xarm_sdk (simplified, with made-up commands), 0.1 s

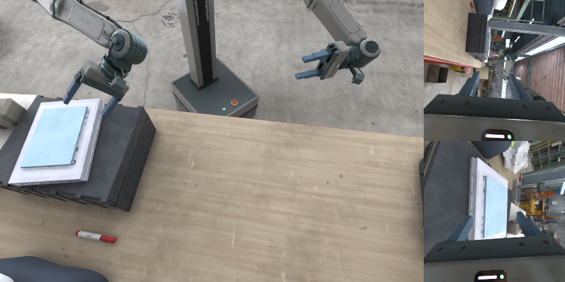R 353 -656 968, -5 -84 -54, -20 -52 83, 90. L 602 -44 930, -36 -93 0, 0 0 100, 60. Camera 868 -562 1433, -40 23 -89, 58 81 -5
right.set_servo_cartesian([353.1, -655.7, 967.9, 123.1, -8.1, -8.9])
right.set_gripper_position(699)
left.set_servo_cartesian([601.8, -44.2, 930.4, 90.0, 0.1, -21.3])
left.set_gripper_position(461)

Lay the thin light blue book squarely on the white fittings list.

right.set_servo_cartesian([377.2, -584.8, 983.3, 123.1, -8.0, 5.1])
left.set_servo_cartesian([602.2, -44.0, 930.3, 89.9, 0.1, -21.3])
